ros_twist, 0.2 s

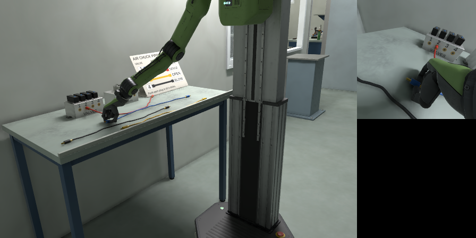R 395 -549 858, 29 8 -95, 15 -99 -3, 4, tips 17 33 107, 18 59 108, 6 45 63, -11 43 55. Base. Camera 1181 664 1343, -69 -65 -32, -67 74 -4

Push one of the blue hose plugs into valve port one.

twist: {linear: {x: 0.000, y: 0.000, z: 0.000}, angular: {x: 0.00, y: 0.00, z: 0.00}}
gripper: {position: 0.006}
thumb: {thumb_x: -0.003, thumb_y: -0.018, thumb_z: 0.006}
index: {index_x: -0.001, index_y: 0.018, index_z: 0.004}
middle: {middle_x: 0.000, middle_y: 0.000, middle_z: 0.000}
ring: {ring_x: 0.000, ring_y: 0.000, ring_z: 0.000}
cmd_vel: {linear: {x: 0.000, y: 0.000}, angular: {z: 0.00}}
